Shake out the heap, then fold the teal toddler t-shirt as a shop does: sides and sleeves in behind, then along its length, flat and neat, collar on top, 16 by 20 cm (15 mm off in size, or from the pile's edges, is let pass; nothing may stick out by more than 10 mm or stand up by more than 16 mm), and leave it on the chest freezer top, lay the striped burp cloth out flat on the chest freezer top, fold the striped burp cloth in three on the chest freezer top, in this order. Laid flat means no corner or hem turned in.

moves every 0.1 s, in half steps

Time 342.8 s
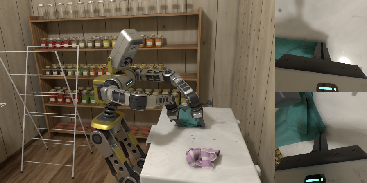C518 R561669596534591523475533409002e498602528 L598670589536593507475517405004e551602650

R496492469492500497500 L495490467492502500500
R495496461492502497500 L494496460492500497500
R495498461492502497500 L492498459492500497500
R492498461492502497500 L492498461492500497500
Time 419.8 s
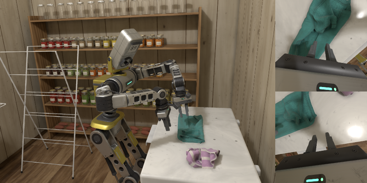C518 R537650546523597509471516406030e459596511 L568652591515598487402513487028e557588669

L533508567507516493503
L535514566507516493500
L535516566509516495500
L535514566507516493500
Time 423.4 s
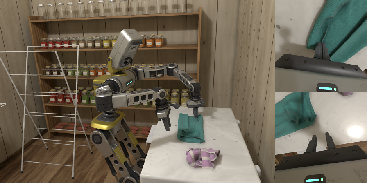C518 R538650546523597509471516406030e459596511 L594672626505600501401505489002e561599689

hold
L500500500500502500500
L500490503500508497500
L500480506499516496500
L500474508497518497500
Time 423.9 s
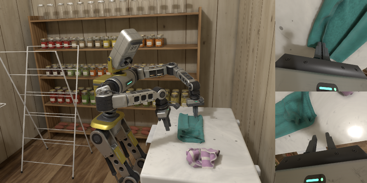C518 R538650546523597509471516406030e459596511 L594669627507600500400507497002e561598691

L498476510497518497500
L499486511500518497500
L499498514501518499500
L498506515501516499500
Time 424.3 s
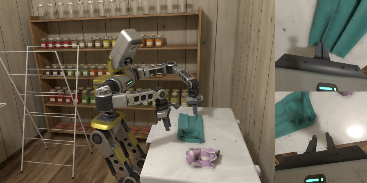C518 R538650546523597509471516406030e459596511 L593667630508600498401508510002e561596695

L498508515500516500500
L498508515501516501500
L499506514501514501500
L500504508501508499500
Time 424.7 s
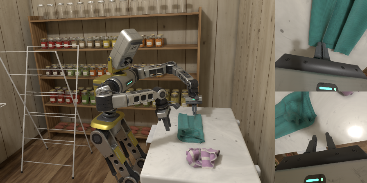C518 R538650546523597509471516406030e459596511 L593668633508600498402508520002e561597698

L501502504501504499500
hold
L500498500
hold
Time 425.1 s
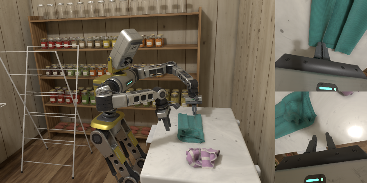C518 R538650546523597509471516406030e459596511 L593668633508600499403508521002e561597698

R501500504500504500500 L500502500
R504500513501510501500 L503508497
R507500520501514501500 L504510496499500501510
R513502523500514503500 L503506497499500501508
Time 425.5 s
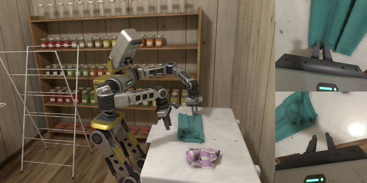C518 R538650548523597508465516408030e461595511 L594669633508600498403508521012e561598698

R517502522500516503500 L501502499499500499508
R517502519500516503500
R515502519499516501500 L499494501500498500500
R516504521499516501500 L494480503497494500500
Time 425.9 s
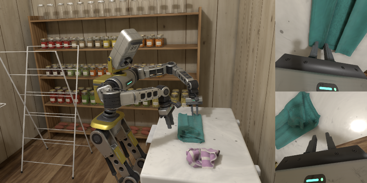C518 R542650553522597505453515413030e467594513 L593669633508600498402509520020e561598698

R516504521499516501500 L493468504494490500504
R516504521499516501500 L494464505493488498500
R513504518501516501500 L496472504493484501500
R512504513501514501500 L500484506494476503500
